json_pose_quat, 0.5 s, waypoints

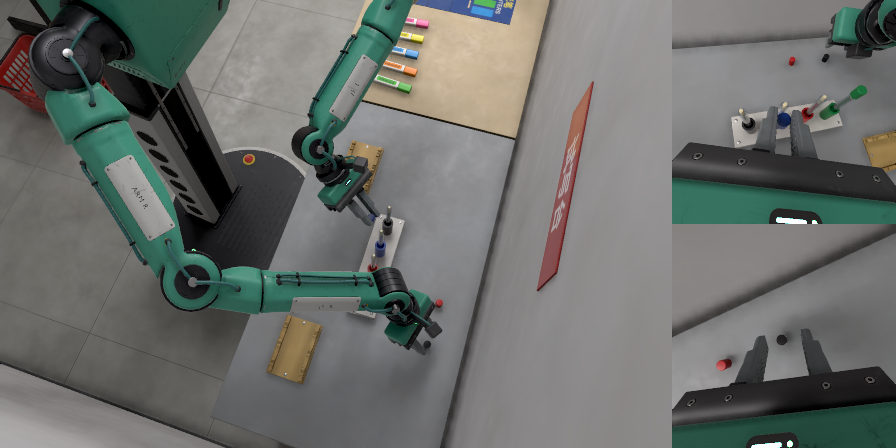R 781 -301 924, 50 -8 -86, -14 -99 1, 40. L 571 -129 1038, 69 -16 -71, -22 -98 0, 16. Base. Camera 758 -580 2142, -21 34 -92, 90 43 -4
{"right": {"position": [0.781, -0.301, 0.924], "rotation": [0.023, 0.963, -0.065, 0.259], "gripper": 0.040}, "left": {"position": [0.571, -0.129, 1.038], "rotation": [0.043, 0.918, -0.101, 0.380], "gripper": 0.016}, "base": [0.000, 0.000, 0.000]}

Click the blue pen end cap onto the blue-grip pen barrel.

{"right": {"position": [0.781, -0.298, 0.924], "rotation": [0.023, 0.963, -0.066, 0.260]}, "left": {"position": [0.574, -0.134, 1.036], "rotation": [0.046, 0.918, -0.102, 0.381], "gripper": 0.000}}
